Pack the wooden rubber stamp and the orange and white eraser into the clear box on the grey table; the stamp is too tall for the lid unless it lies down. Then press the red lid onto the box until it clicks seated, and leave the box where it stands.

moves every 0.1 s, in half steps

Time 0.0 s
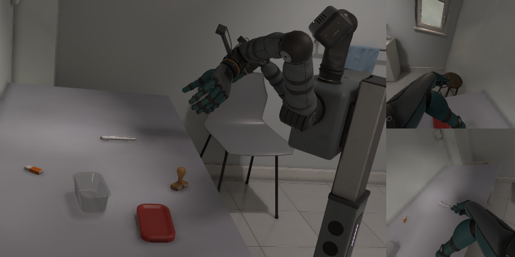C520 R537626716442557441445526579096t515488623i521606624m504606625r487607622l472604602e629636734 L515599585423562486482500598096t515512623i521394624m504394625r487393622l472396602e574552561

R503500499 L503500499
hold
L500506500507498499500
L499514502518496496500
L496524503528496494500e497514485
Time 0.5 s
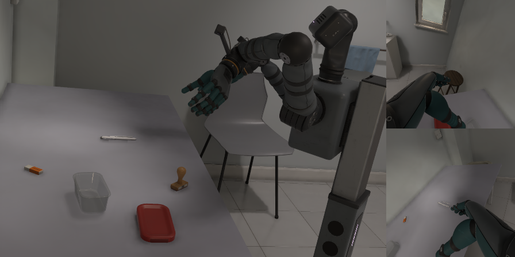C520 R537626716442557441445526579096t515488623i521606624m504606625r487607622l472604602e629636734 L515600585424564488480494598096t515512623i521394624m504394625r487393622l472396602e574554560

L492534507538494493500e499516481
L491540513550490490500e495524475
L488544523563488488500e492534469
L484544535573486486500e489542465
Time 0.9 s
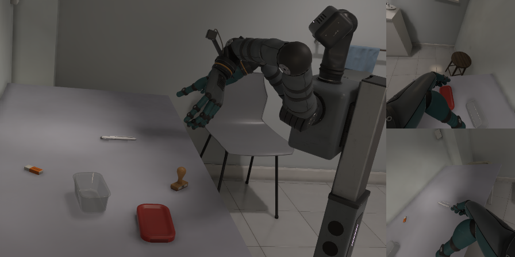C520 R537626716442557441445526579096t515488623i521606624m504606625r487607622l472604602e629636734 L512609589429570509472461588096t515512623i521394624m504394625r487393622l472396602e573559554

L479540548582482486500e487548464
L475530561592478488500e483558464
L465514572600476487500e480564465
L455496578605472485500e475568471
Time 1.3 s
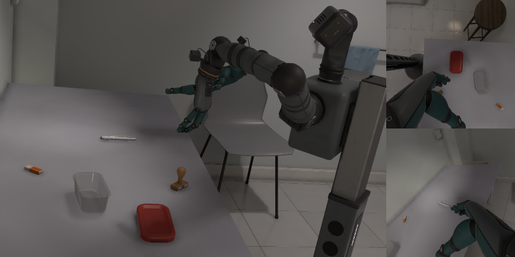C520 R537626716442557441445526579096t515488623i521606624m504606625r487607622l472604602e629636734 L506616604431559543455419538096t515512623i521394624m504394625r487393622l472396602e570571546

L442476576610466483500e469574477
L428458568617462480500e466582482
L415446555619458476500e462584491
L401440538617454471500e456586502
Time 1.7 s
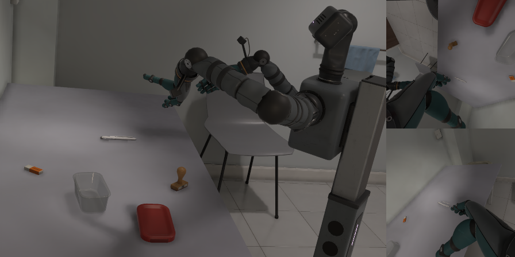C520 R537626716442557441445526579096t515488623i521606624m504606625r487607622l472604602e629636734 L489606619422524558444432452096t515512623i521394624m504394625r487393622l472396602e563588542

L388444520612452466500e450582514
L376458503611450461500
L370478490605448456500
L368504485596448451500e441564548
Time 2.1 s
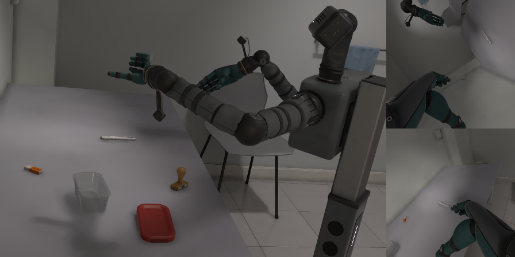C520 R537626715442557442445526580096t515488623i521606624m504606625r487607622l472604602e629636734 L461597620407509537464510407096t515512623i521394624m504394625r487393622l472396602e552605547

L375528489589450447500e442554560
L386550497579450444500e444548568
L401572507571452442500
L418580518561454444500e449524580
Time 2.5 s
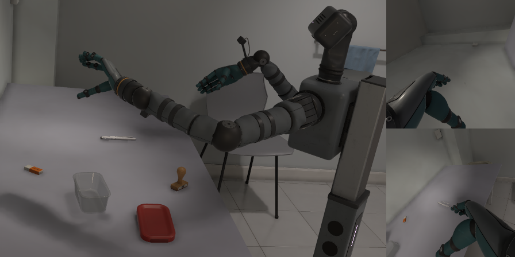C520 R537626716442557442445526580096t515488623i521606624m504606625r487607622l472604602e629636734 L435609618407535514515569429096t515512623i521394624m504394625r487393622l472396602e540615561

L438584528552458444500e455514582
L458584537542460445500e462506582
L476576542533462450500e469500581
L491564543526466455500e473494578
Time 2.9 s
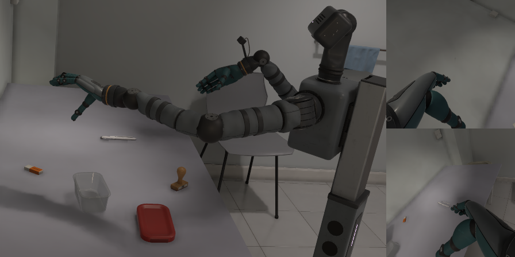C520 R537626716442557442445526580096t515488623i521606624m504606625r487607622l472604602e629636734 L425627624423564505557572461096t515512623i521394624m504394625r487393622l472396602e532616578

L503554542521468459500e479490575
L512542538516470465500e482486569
L516530533511474470500e488480561
L519520528509478475500e488480557
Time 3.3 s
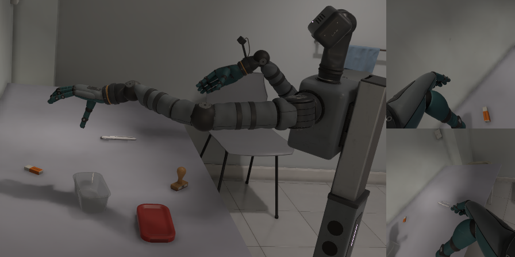C520 R537626716442557442445526580096t515488623i521606624m504606625r487607622l472604602e629636734 L426640633447585501584553490096t515512623i521394624m504394625r487393622l472396602e528613591

L521514525507482479500e492482550
L519508519504486484500
L516504513502488488500
L511502508502492492500
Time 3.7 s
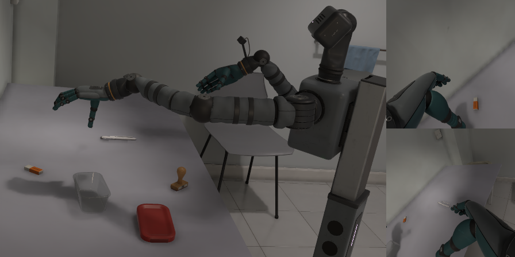C520 R537626716442557442445526579096t515488623i521606624m504606625r487607622l472604602e629636734 L429642637458591499591542502096t515512623i521394624m504394625r487393622l472396602e527610598

L509500505
hold
hold
hold
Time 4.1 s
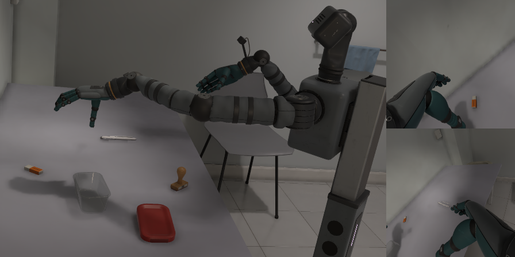C520 R537626716442557441445526579096t515488623i521606624m504606625r487607622l472604602e629636734 L430643638460592498592540504096t515512623i521394624m504394625r487393622l472396602e527610599

hold
L505498498
L508496497
hold
hold
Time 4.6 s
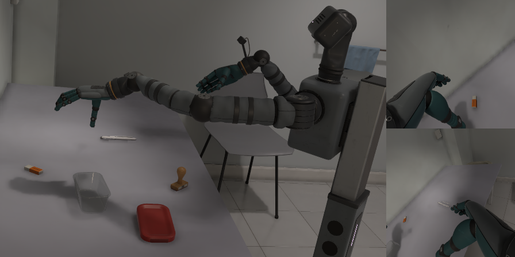C520 R537626716442557441445526579096t515488623i521606624m504606625r487607622l472604602e629636734 L431642638460592498592540504096t515512623i521394624m504394625r487393622l472396602e527610598

hold
Lt501500500i500499500
Lt524485503i501491496m500495499r500499500
Lt552455494i503480490m500483497r499490497l499498498
Lt556427475i505465476m500470490r497479491l496495496
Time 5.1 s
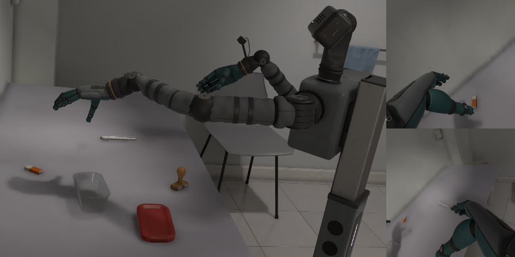C520 R537626716442557441445526579096t515488623i521606624m504606625r487607622l472604602e629636734 L431643638460592498592540504088t557483622i523380618m504381623r487386620l472396602e527610598

Lt526414457i505469475m500464481r496475486l491487490
Lt492430459i503483483m500473482r496476482l489482484
Lt480460475i501496495r498485487l492485485
Lt484483490i500499499m501495495r499491491l497495493
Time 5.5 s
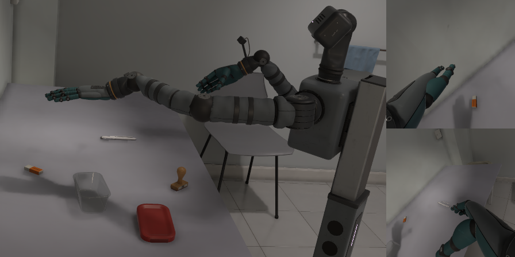C520 R537626716442557441445526579096t515488623i521606624m504606625r487607622l472604602e629636734 L431642638460592498592540504036t565403578i527357597m504348604r483359602l461379588e527610598

Lt492493496l499497496
L504500500t495496498l500500499
R503506499e496506498 L505506498t497498500i500499498r500499499e500504509
R503516499e496518498 L505516498e500514509
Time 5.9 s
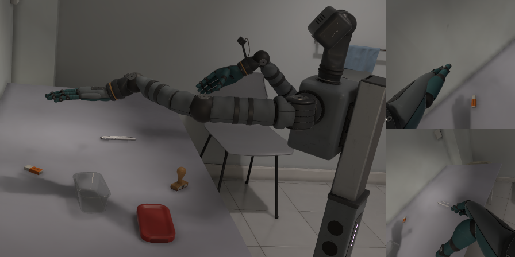C520 R537627716442557442445526579096t515488623i521606624m504606625r487607622l472604602e629637734 L431644638460592498592540504030t556396574i527357597m505347602r482355598l460378585e527610598

R503526499e496530500 L504526500e500526509
R502536501e497538501 L504536500i500499498e499538511
R502546501e500544500 L504542500i500499498e500544509
R503552499e504548497 L505552498i500498497e502550510
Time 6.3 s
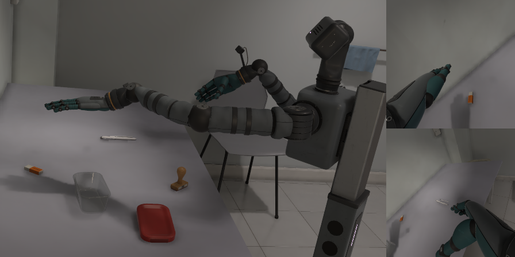C520 R536635716442557441445526579096t515488623i521606624m504606625r487607622l472604602e629644734 L431651638460592498592540504029t556396575i526358599m505347602r482355597l460378585e527618598

R504548500e502544496 L505546498i500498497e502546510
R503536499e498538499 L504536500e499538511
R503536499e497538501 L504534500e499536511
R503540499e498540499 L503538499e499540511
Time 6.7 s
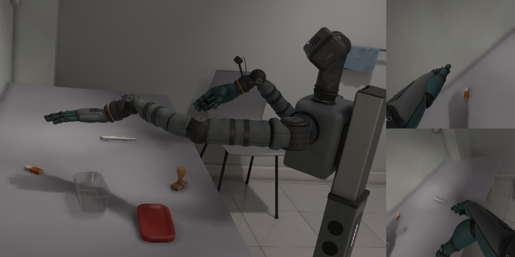C520 R537645716442557442445526579096t515488623i521606624m504606625r487607622l472604602e630654734 L431662638460592498592540504028t556396575i526359600m505347602r482355597l460378585e527627598

R503538499e498540499 L503536499e500540509
R503534499e496538500 L504534500e500538509
R503538499e496540500 L504536500e500540509
R502542501e498542499 L505540498e500544509
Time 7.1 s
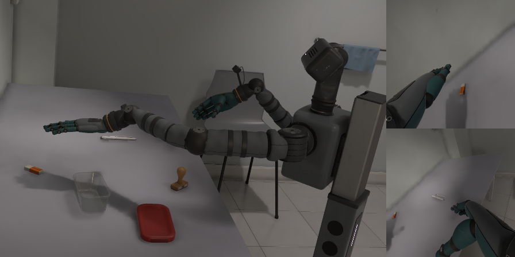C520 R537654716442557441445526579096t515488623i521606624m504606625r487607622l472604602e630662734 L431671638460592498592540504028t556396575i526359600m505347602r482355597l460378585e527636598

R502538501e498540499 L504538500e500542509
R503534499e496538500 L504536500e500538509
R503540499e498542499 L504538500e500540509
R503542499e498542499 L504540497e500542509
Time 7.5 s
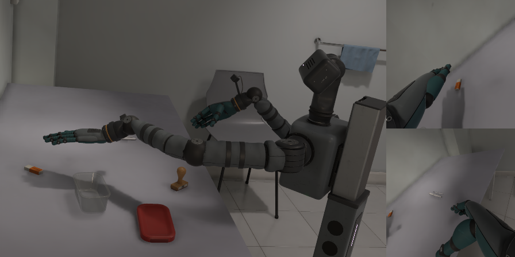C520 R537663716442557441445526579096t515488623i521606624m504606625r487607622l472604602e630671734 L431680638460592498592540504028t556396575i526359600m505347602r482355597l460378585e527644598

R503538499e498540499 L504538497e500540509
R503534499e496536500 L504534500e500538509
R503536499e497538501 L504536500e500540509
R502540501e498542499 L504538500e500540509
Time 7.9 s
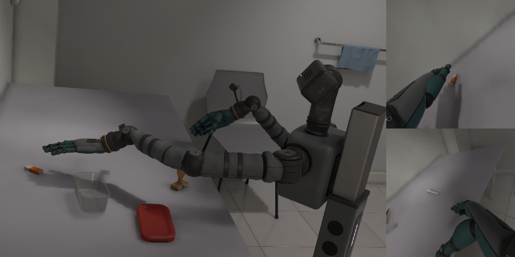C520 R537671715442557441445526579096t515488623i521606624m504606625r487607622l472604602e630680734 L431688638460592498592540504028t556396575i526359600m505347602r482355597l460378585e527653598

R502538501e496540498 L503536499e500540509
R503532499e496536500 L503530499e500536509
R503522499e492530503 L504522500e500530509
Re493516501 L504508500e501518507
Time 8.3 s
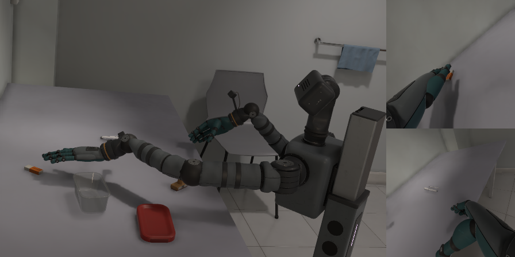C520 R537678716442557441445526579096t515488623i521606624m504606625r487607622l472604602e629687734 L431695638460592498592540504028t556396575i526359600m505347602r482355597l460378585e527661599

hold
hold
hold
R502502501
hold
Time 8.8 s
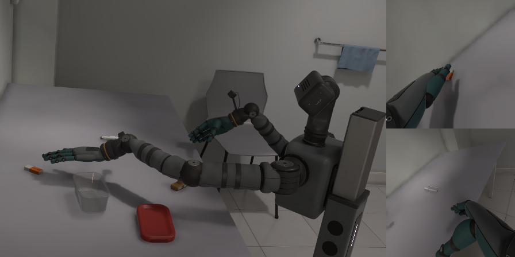C520 R537678716442557441445526579096t515488623i521606624m504606625r487607622l472604602e629688734 L431694638460592498592540504028t556396575i526359600m505347602r482355597l460378585e527661599

L503506499
L499516497
L495528497
L489540499501498498500
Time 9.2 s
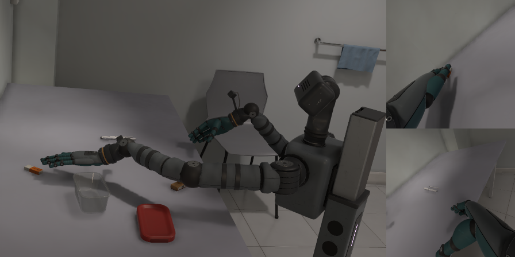C520 R537678716442557441445526579096t515488623i521606624m504606625r487607622l472604602e629688734 L429699638460592498592540504028t556396575i526359600m505347602r482355597l460378585e528663600

L489542499
L496534498500500500500
L504520497
L505512498
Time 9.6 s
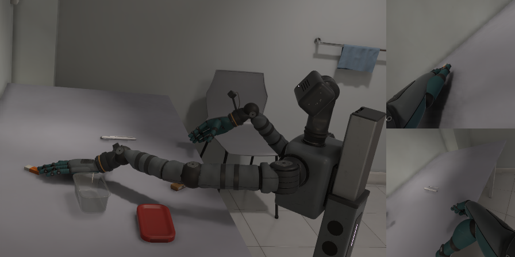C520 R537678716442557441445526579096t515488623i521606624m504606625r487607622l472604602e629688734 L428706637461592498592539505029t556396575i526359600m505346602r482355597l460378585e528666605

L511506501501500498500
L518500505500500496500
L532494508499500493500m500502502
L545490508499500488500
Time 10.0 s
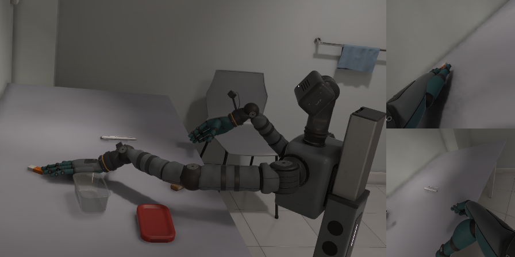C520 R537678716442557441445526579096t515488623i521606624m504606625r487607622l472604602e629688734 L433706639464593498593536504029t556396575i526359600m505345600r482355597l460378585e528666602

R503500499 L555486511501500485500m500503503
L561484512502500483500
L563484513501500480500m499503503e500486478
L564484511501500480500m499503503e499480481
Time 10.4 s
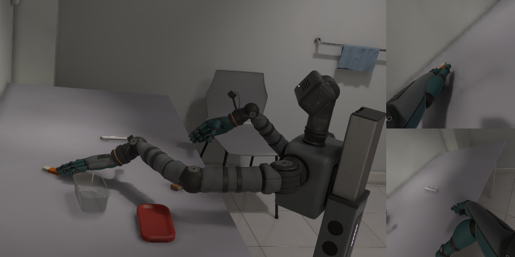C520 R537678716442557441445526579096t515488623i521606624m504606625r487607622l472604602e629688734 L444703641474597499596526505029t556396575i526359600m504346601r482355597l460378585e528664594

L564484511501500480500m500503504e498484487
L563484508501500480500m500502503
L562484507501500480500m501503504
L561484505500500479500
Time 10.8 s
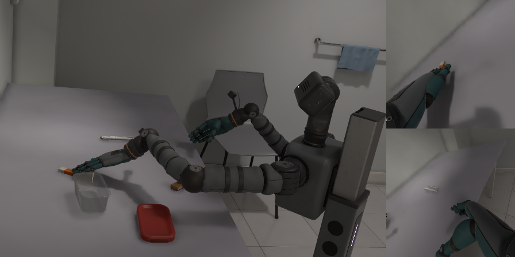C520 R537678716442557441445526579096t515488623i521606624m504606625r487607622l472604602e629688734 L460699643489599500599511505029t556396575i526359600m504346601r482355597l460378585e528661589

L562484503500500479500
L562486503501500480500
L560486502501500480500
L559484499501500480500
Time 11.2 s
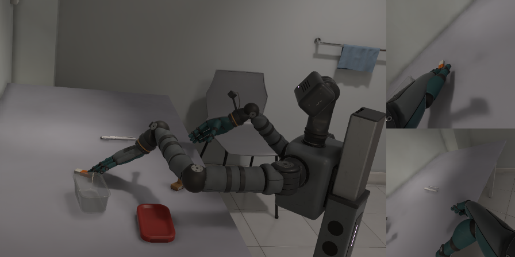C520 R537678716442557441445526579096t515488623i521606624m504606625r487607622l472604602e629688734 L473696644502600500600498505029t556396575i526359600m505346601r482355597l460378585e529660586

L560484498501500480500m500504504
L559486495501500480500
L553488494500502482500
L541490495499500484500
